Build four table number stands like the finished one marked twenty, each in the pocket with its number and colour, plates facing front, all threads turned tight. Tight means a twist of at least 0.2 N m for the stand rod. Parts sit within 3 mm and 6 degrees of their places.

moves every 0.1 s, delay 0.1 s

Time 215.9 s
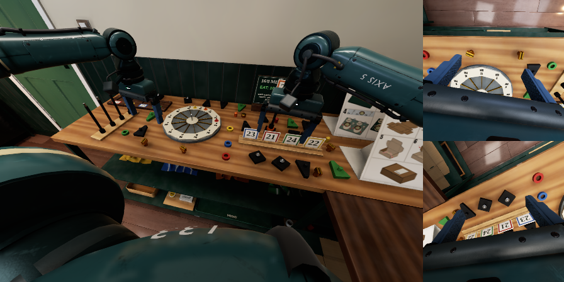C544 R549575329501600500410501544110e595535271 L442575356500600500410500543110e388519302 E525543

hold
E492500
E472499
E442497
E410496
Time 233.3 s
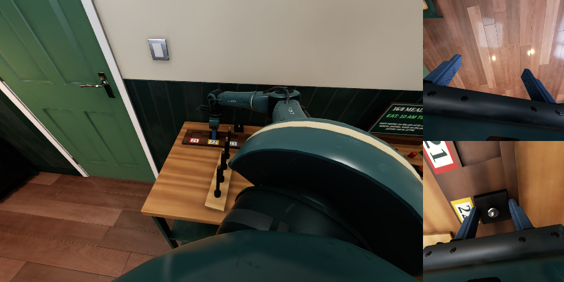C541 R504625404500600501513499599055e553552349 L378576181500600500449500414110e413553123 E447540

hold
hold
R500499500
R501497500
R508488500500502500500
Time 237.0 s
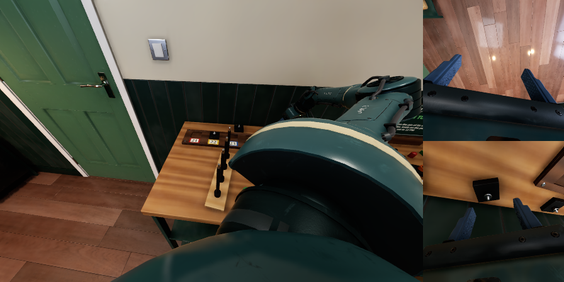C541 R596612411483591539408500461070e591536321 L378576181500600500449500414110e413554123 E447540

hold
R500500500500500500500
hold
hold
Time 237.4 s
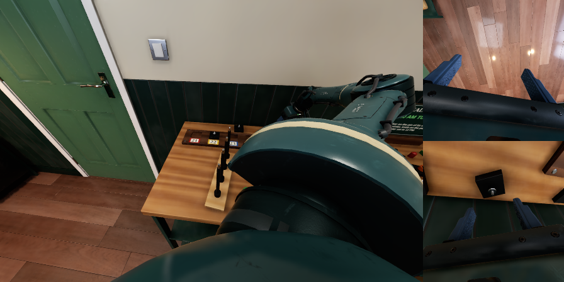C541 R597612414487590542405500470070e590536322 L378576181500600500449500414110e413554123 E447540

R499510500
R498520501
R498524502500499500500
R499523501
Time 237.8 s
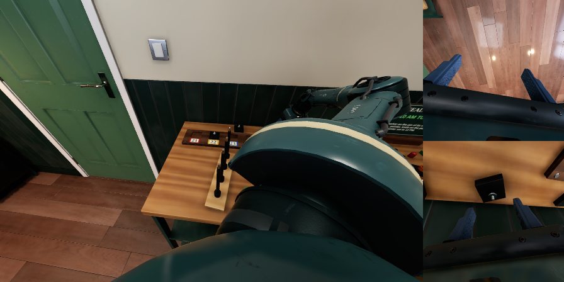C541 R597616414487590541405500469070e589538324 L378576181500600500449500414110e413554123 E447540

R500520500
R500517500
R500510500
hold
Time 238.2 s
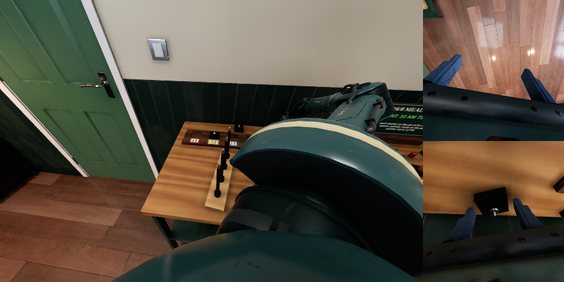C541 R597625414486590541405500469070e587542327 L378576181500600500449500414110e413554123 E447540

hold
hold
R500500500500500500470
hold
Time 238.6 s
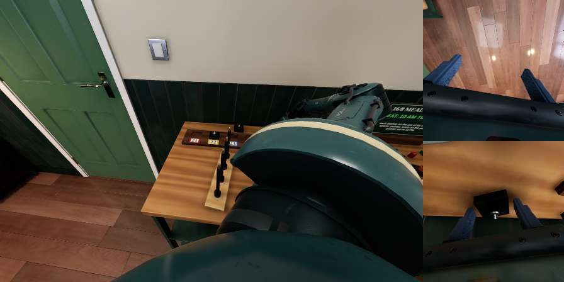C541 R597626414486590541405500469069e587542327 L378576181500600500449500414110e413554123 E447540

hold
hold
hold
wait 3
R500485500
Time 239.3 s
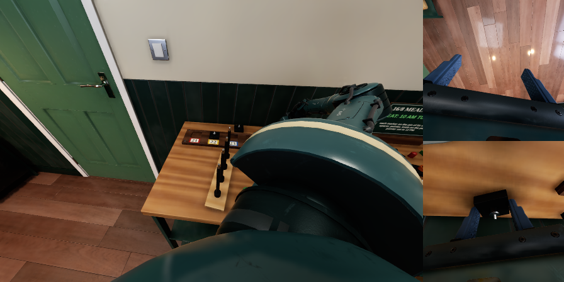C541 R597626414486590541405500469054e587542327 L378576181500600500449500414110e413554123 E447540

R499469498500499500500
R495463488500493500500e515483480
R489465478500485500500e519486472
R485476474501474500500
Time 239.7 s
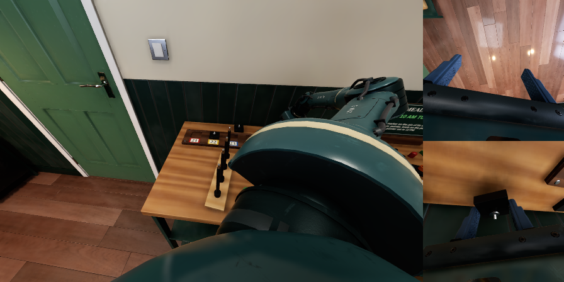C541 R596616412485590540407500464053e590537322 L378576181500600500449500414110e413554123 E447540

R483489474501466500500
R482496474500463500500
R482498473500462500500
R481497473501462501500
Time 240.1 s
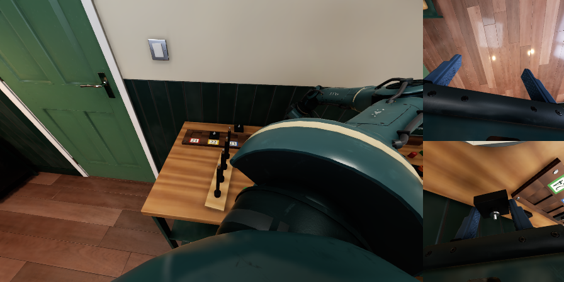C541 R588610401469590529432500426053e595536314 L378576181500600500449500414110e413554123 E447540

R480497474501462501500e501506500
R479498474500462500500e500507500
R478498474500462500500
R475498475500463500500
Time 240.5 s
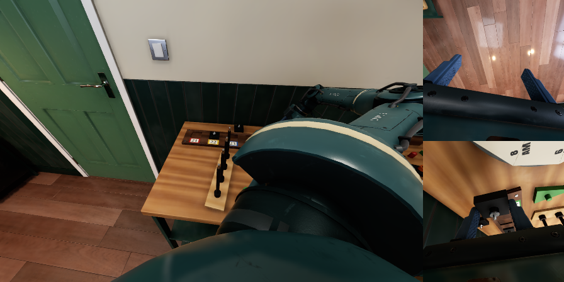C541 R580609389457590507484500401053e596539313 L378576181500600500449500414110e413554123 E447540

R473499476500463500500
R473499480501462500500
R475500485501462500500
R478500490500462500500e488506518
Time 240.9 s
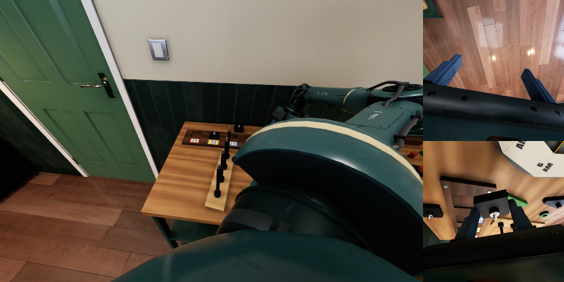C541 R569609379460590483540500408053e594538317 L378576181500600500449500414110e413554123 E447540

R481500493500463500500
R482500496500463500500
R482500497500463500500
R482500500500463500500
